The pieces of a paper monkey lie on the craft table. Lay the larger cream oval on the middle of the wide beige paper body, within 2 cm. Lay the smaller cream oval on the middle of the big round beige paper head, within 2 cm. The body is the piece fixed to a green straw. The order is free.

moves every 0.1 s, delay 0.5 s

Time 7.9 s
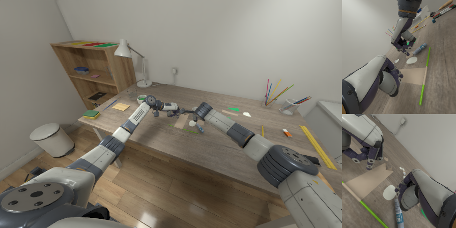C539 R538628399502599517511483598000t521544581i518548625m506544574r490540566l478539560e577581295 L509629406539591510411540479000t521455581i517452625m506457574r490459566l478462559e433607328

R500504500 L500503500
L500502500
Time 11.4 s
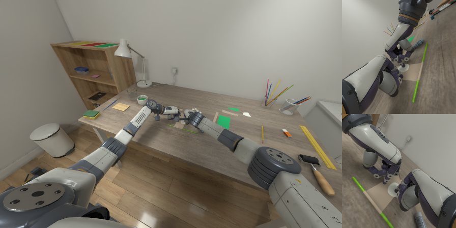C539 R523635405491594532498467595000t521544581i518546624m506544574r490540566l478539560e571584296 L510635407540591510411541479000t521456581i517453624m506457574r490459566l478462559e434609327

hold
Ri499500500 Li499498501
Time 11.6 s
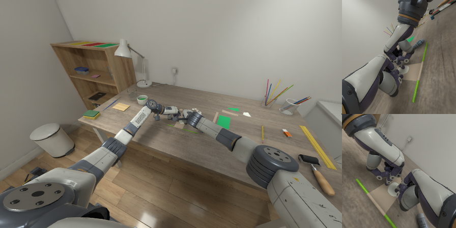C539 R520635405491594532498468595000t521544580i517547624m506544574r490540566l478539560e569583297 L510635407540591510411541479000t521456581i517453624m506457574r490459566l478462559e434609327

R502496500 L499496502500498500500
R505487499499500500500i500499500 L500484505500495500500
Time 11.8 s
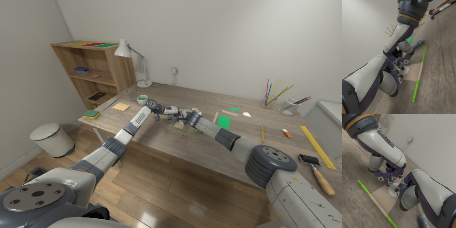C539 R520635405491594532498468595000t521544580i517549625m506544574r490540566l478539560e569583297 L510635407540591510411541479000t521456581i517453624m506457574r490459566l478462559e434609327

R512478496 L509473512500490499500
R520473492498499499500 L524470520500487499500
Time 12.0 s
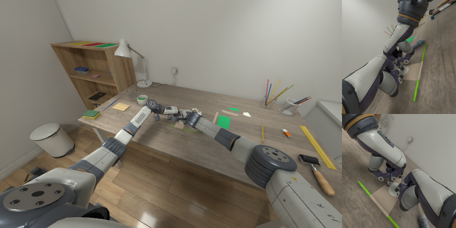C539 R520635405491594532498468595000t521544580i517549625m506544574r490540566l478539560e568583297 L510635407540591510411541479000t521456581i517453624m506457574r490459566l478462559e434609327

R529476490497499499500 L539477525500485499500i500501500
R534483489497500499500 L548487528501484499500
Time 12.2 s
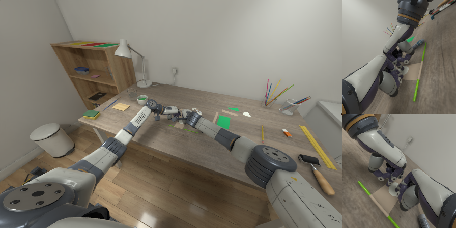C539 R520635405491594532498468595000t521544580i517549625m506544574r490540566l478539560e569583297 L510635407540591510411541479000t521456581i517453624m506457574r490459566l478462559e434609327

R537493489497500499500 L550498527501484499500
R538501490497500499500 L550505524501484499500
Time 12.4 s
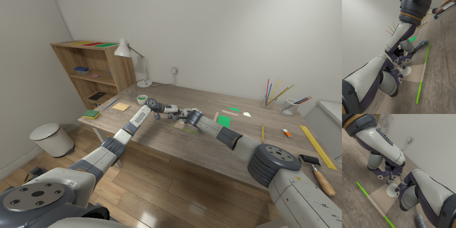C539 R521632404491594531498468595000t521544580i517549625m506544574r490540567l478539560e570582297 L510631408539591511412541475000t521456581i517451625m506457574r490459566l478462559e434609327

R536508492497499499500 L549509521501485499500
R532512495 L544512518501487499500
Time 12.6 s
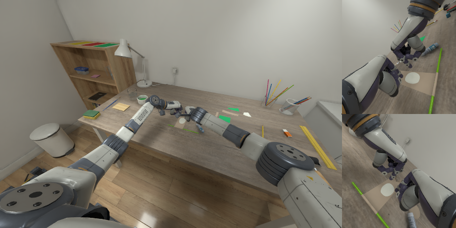C539 R526626402492595530497469595000t521544580i517548625m506544574r490540566l478539560e576579297 L516625413539591515415542466000t521456581i517451625m506457574r490459566l478462559e436607329

R525512497498500500500 L535512514501489500500
R517509498 L525510509501492500500
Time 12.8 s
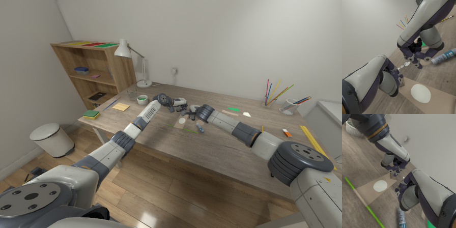C539 R533624400492596529497471596000t521544580i517548625m506544574r490540566l478539560e582576295 L526624418537591519420542457000t521456581i517453624m506457574r490459566l478462559e444604332

R509505499 L514506505501495500500
R504502499 L505503502
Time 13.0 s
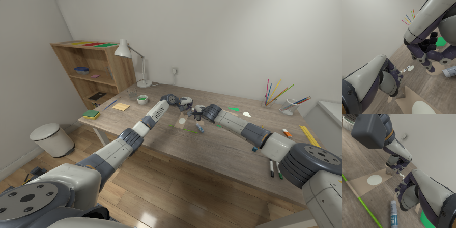C539 R541624398493596526497473596000t521544580i517548625m506544574r490540566l478539560e588575292 L536625423536590524425543449000t521456581i517453624m506457574r490459566l478462559e453601333

L501502501500499500500
hold
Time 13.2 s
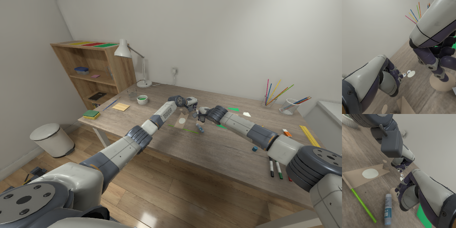C539 R547627397493596525496474597000t521544580i517548625m506544574r490540566l478539560e592575290 L544627427534590527430543443000t521456581i517453624m506457574r490459566l478462559e462598334

hold
R500501500
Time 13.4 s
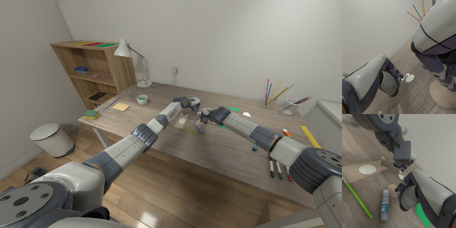C539 R550628396493597524496475597000t521544580i517548625m506544574r490540566l478539560e594575289 L549629428533590529433544440000t521456581i517453624m506457574r490459566l478462559e469595334

R500505500 L500504500
R500510501 L501508500
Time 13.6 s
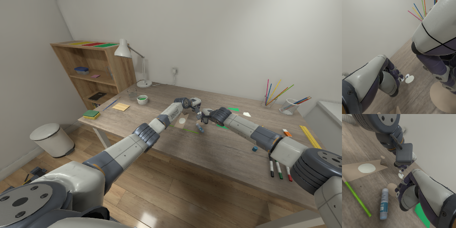C539 R551629396493597524497475597000t521544580i517548625m506544574r490540566l478539560e594576289 L550629429532590530434544439000t521456581i517453624m506457574r490459566l478462559e471595334

R500512501 L501511501
R499513500 L501511501
R499511500 L500510501
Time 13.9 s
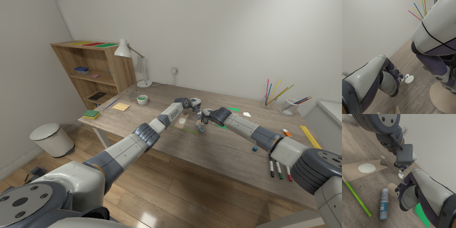C539 R551629396493597524497475597000t521544580i517548625m506544574r490540566l478539560e594576289 L550629429532590529434544439000t521456581i517453624m506457574r490459566l478462559e471594334

R500508500 L500507500
R500505500 L500504500
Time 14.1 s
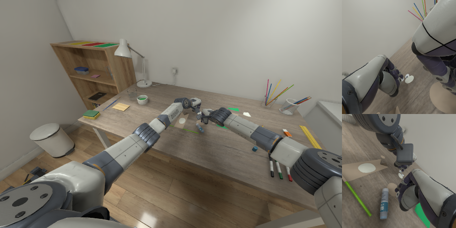C539 R551629396493597524497475597000t521544580i517548625m506544574r490540566l478539560e594576289 L550630429532590529434544439000t521456581i517453624m506457574r490459566l478462559e471594334

hold
Ri500499500 L501501500
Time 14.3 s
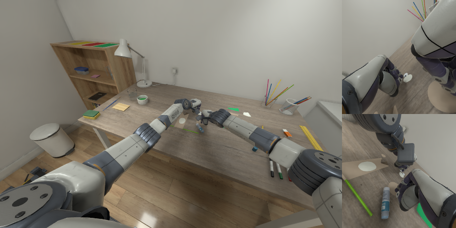C539 R551632396493597524497476597000t521544580i517548625m506544574r490540566l478539560e594577289 L550632429532590529434544439000t521456581i517453624m506457574r490459566l478462559e472594333

R500502500 L501501501
hold
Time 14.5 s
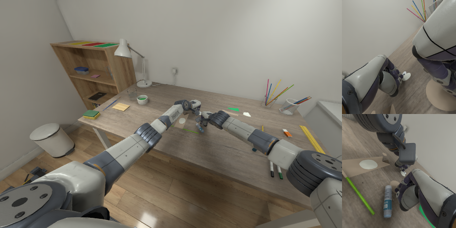C539 R550634396493597524496476597000t521544580i517548625m506544574r490540566l478539560e593578289 L550634429532590529434544439000t521456581i517453624m506457574r490459566l478462559e473594333

L500501500
hold
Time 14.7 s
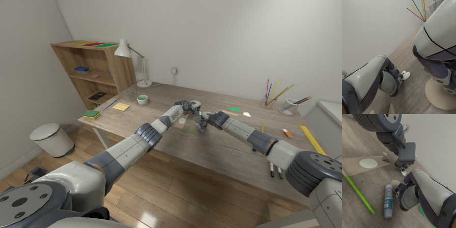C539 R551635396493597524497475597000t521544580i517548625m506544574r490540566l478539560e593579289 L550635429532590529434544439000t521456581i517453624m506457574r490459566l478462559e474594333

hold
hold
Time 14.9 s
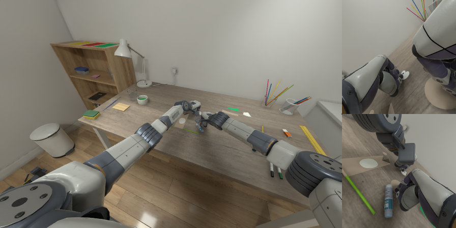C539 R551635396493597525497475597000t521544580i517548625m506544574r490540566l478539560e593579289 L550635429532590529434544439000t521456581i517453624m506457574r490459566l478462559e474594333

hold
Li500499500
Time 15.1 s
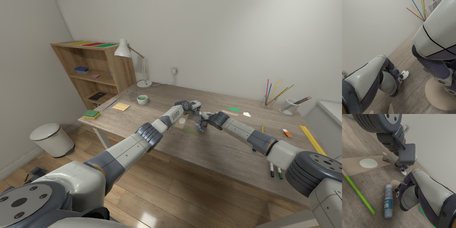C539 R551635396493597525497475597000t521544580i517548624m506544574r490540566l478539560e593579289 L550635429532590529434544439000t521456581i517453624m506457574r490459566l478462559e474593333

Ri500501500
L500502501
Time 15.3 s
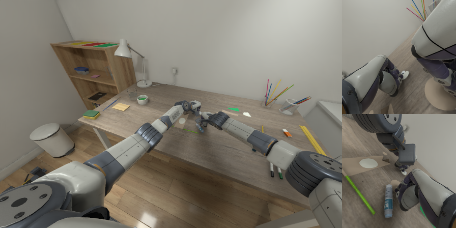C539 R551635396493597525497475597000t521544580i517547624m506544574r490540566l478539560e593579289 L550635429532590529434544439000t521456581i517453624m506457574r490459566l478462559e474594333

Li499497501
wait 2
Ri499503501
hold
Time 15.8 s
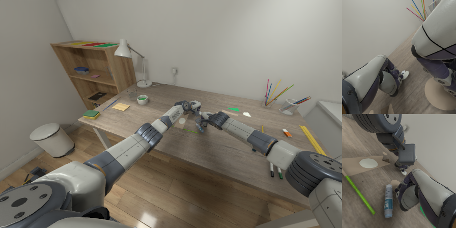C539 R551635396493597525497475597000t521544580i517547624m506544574r490540566l478539560e593579289 L550635429532590529434544439000t521456581i517453624m506457574r490459566l478462559e474594333

Ri499503501
Ri499503501 Li500499500
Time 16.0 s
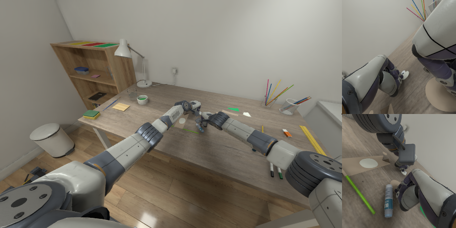C539 R551635396493597524497475597000t521544580i518546624m506544574r490540566l478539560e593579289 L550635429533590529434544439000t521456581i517454624m506457574r490459566l478462559e475593333

hold
L500502500i500499500
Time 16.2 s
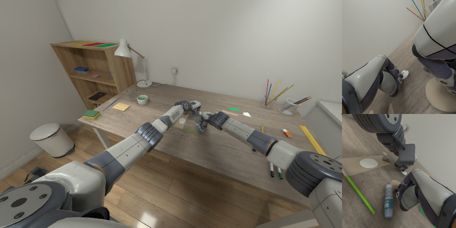C539 R551635396493597524497475597000t521544581i517547624m506544574r490540566l478539560e593579289 L550635429532590529434544439000t521456581i517452625m506457574r490459566l478462559e475593333

L499501497i500498501
Ri499503501 L498501493i499497501
L496502490498503500500
L496502488497506499500i500499500
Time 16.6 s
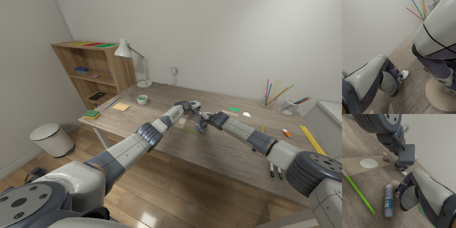C539 R551635396493597524497475597000t521544580i517547624m506544574r490540566l478539560e593579289 L550635429532590529434544439000t521456581i517452625m506457574r490459566l478462559e475593333

L496501487496508498500i500502499
L496501487495509497500i500501499
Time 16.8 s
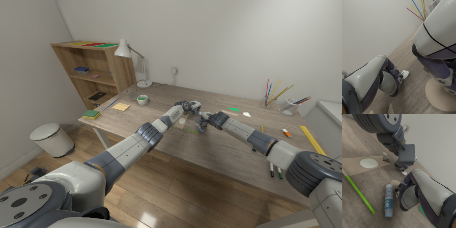C539 R550635396493597524497475597000t521544580i517548624m506544574r490540566l478539560e593579289 L550635429532590530434544439000t521456581i517452624m506457574r490459566l478462559e474593333

L496501488495510497500i501506498
L497501487495510498500i501504499
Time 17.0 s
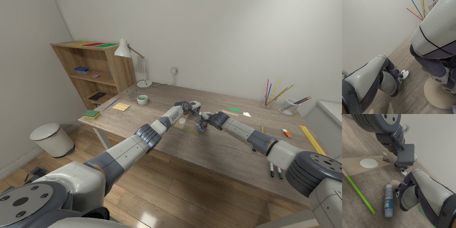C539 R550635396493597524497475597000t521544580i517548624m506544574r490540566l478539560e593579289 L550635428532590530434544439000t521456581i517451625m506457574r490459566l478462559e472596333

L498501487495509498500i500502499
L498502487495509498500i500502499
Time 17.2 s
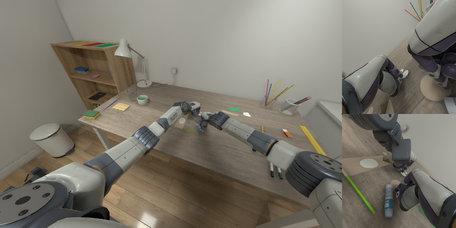C539 R550635396493597524496475597000t521544580i517548625m506544574r490540566l478539560e593579289 L549636425534590527432543441000t521456581i517449626m506457574r490459566l478462559e470598332

Ri500501500 L499502487495509498500
L499502487495509498500i500502500
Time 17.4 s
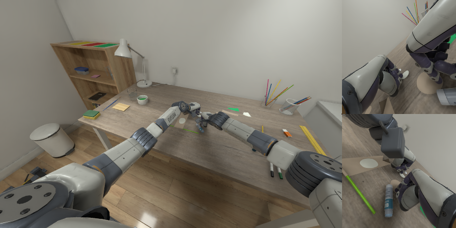C539 R550635396493597524496475597000t521544580i517548625m506544574r490540566l478539560e593579289 L548636422537590522429542444000t521456581i517450625m506457574r490459566l478462559e468600332

L500502487495509498500
Ri499504501 L500501487496509498500
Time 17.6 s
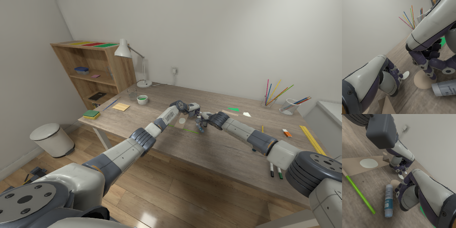C539 R551635396493597524496475597000t521544580i517548625m506544574r490540566l478539560e593579289 L548635419540590516426542447000t521456581i517452624m506457574r490459566l478462559e467600332

L501501488496507498500i500501500
L501502490497505499500
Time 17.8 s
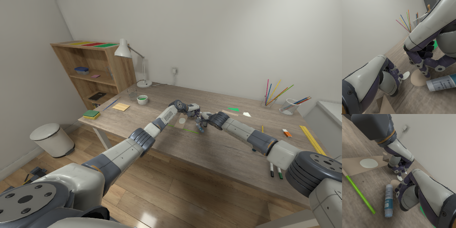C539 R550635396493597524496475597000t521544580i517549625m506544574r490540566l478539560e593579289 L548636417542590510423541451000t521456581i517452624m506457574r490459566l478462559e466600332

Ri500499500 L502502492
Ri499504502 L502502493
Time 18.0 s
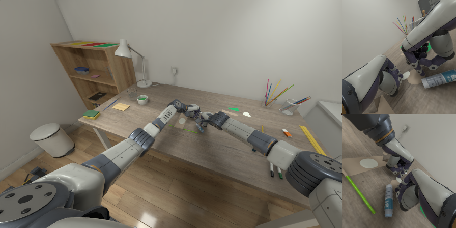C539 R551635396493597524497475597000t521544580i517549625m506544574r490540566l478539560e593579289 L547636414544590505421541454000t521456581i517452624m506457574r490459566l478462559e466600332

Ri499503501
Ri500499500
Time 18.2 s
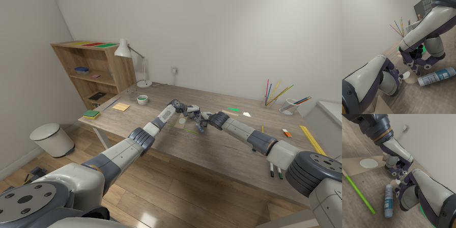C539 R551635396493597525497475597000t521544580i517549625m506544574r490540566l478539560e593579289 L547635411545589499419541458000t521456581i517453624m506457574r490459566l478462559e466600333

Li500499500
hold
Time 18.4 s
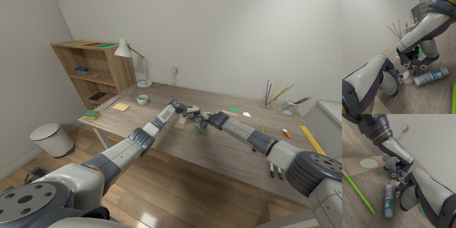C539 R550635396493597524496475597000t521544580i517550625m506544574r490540566l478539560e593579289 L547635408546589496418541460000t521456581i517453624m506457574r490459566l478462559e465600333

Ri500499500
R501497499i500498499 L499496500i499498501
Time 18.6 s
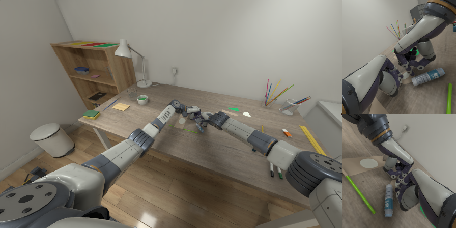C539 R551635396493597524497475597000t521544580i517549625m506544574r490540566l478539560e593579289 L548635407546589495418541461000t521456581i517453624m506457574r490459566l478462559e465601332

R503487497 L496486500i500499500
R508474493 L490474500i500498501
R513465487 L482466499
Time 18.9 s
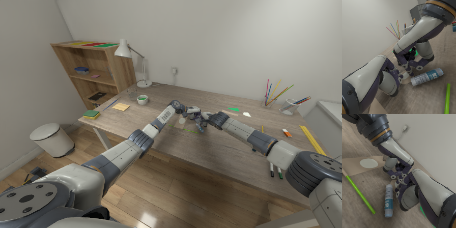C539 R551635396493597524497475597000t521544580i517549625m506544574r490540566l478539560e593579289 L548636406546589495417541461000t521456581i517453624m506457574r490459566l478462559e465602332

R518464481 L474464499
R520466478 L470466499
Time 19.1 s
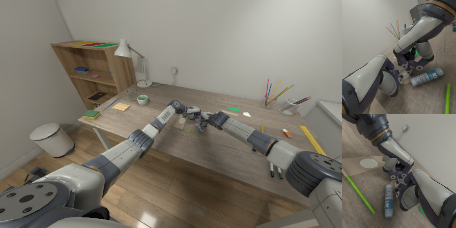C539 R551635396493597524496475597000t521544580i517547624m506544574r490540566l478539560e593579289 L548635406546589495417540461000t521456581i517454624m506457574r490459566l478462559e464602332

R520470478i499504501 L470469499
R518473480 L472473499
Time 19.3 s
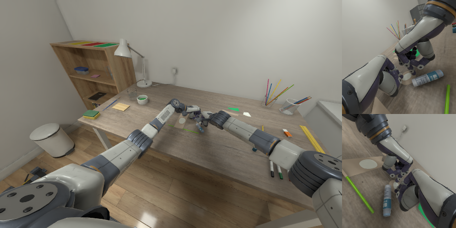C539 R551632395493597524497476597000t521544580i518545623m506544574r490540566l478539560e594578288 L547632406546589495417540461000t521456581i518454624m506457574r490459566l478462559e463602331

R515478484i500502501 L478479499
R511485488 L484485499
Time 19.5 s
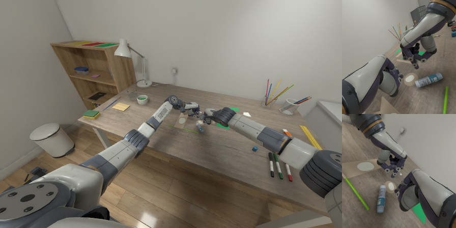C539 R554624392493597525497475597000t521543580i518545623m506544574r490540566l478539560e599574286 L542625406546589495417540461000t521456581i518453624m506457574r490459566l478462559e459602332

R506492493 L491492499
R503497497i499502501 L496497500
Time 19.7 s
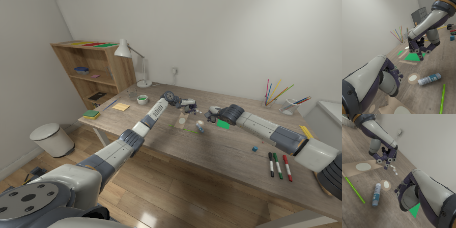C539 R558618388493597525497475597000t521543580i518545623m506544574r490540566l478539560e605571282 L536618406546589495417541461000t521456581i518452625m506457574r490459566l478462559e454602333

hold
Ri500501500
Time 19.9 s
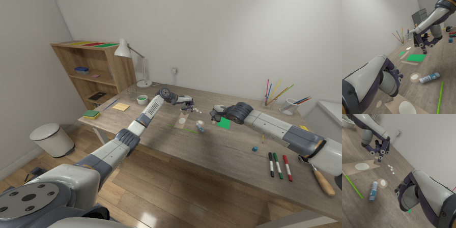C539 R562612384493597525497475597000t521543580i518545624m506544574r490540566l478539560e610568279 L531613406546589495418541461000t521456581i518452625m506457574r490459566l478462559e449602333

hold
hold
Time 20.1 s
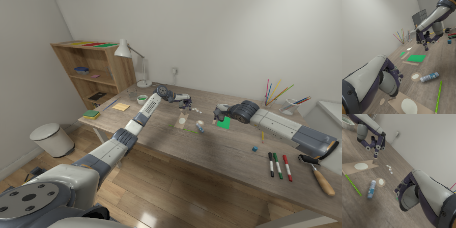C539 R564610381493597525497475597000t521544581i518547624m506544574r490540566l478539560e613566276 L528610405546589495418541461000t521456581i518452625m506457574r490459566l478462559e447602334

Ri500502501 Lt500500507i499491502m500500504r500501501
Ri499502501 Lt498509529i499478504m499497520r500502513l501501506
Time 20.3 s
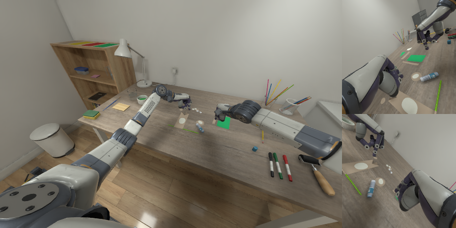C539 R564609381493597524497475597000t521544580i517547624m506544574r490540566l478539560e613565275 L527610405546589495418541461000t521456581i518452625m506457574r490459566l478462559e446602334

Lt495533542i500455502m498477541r499493537l500499527
Lt495551533i502450498m498445544r498456552l497475546
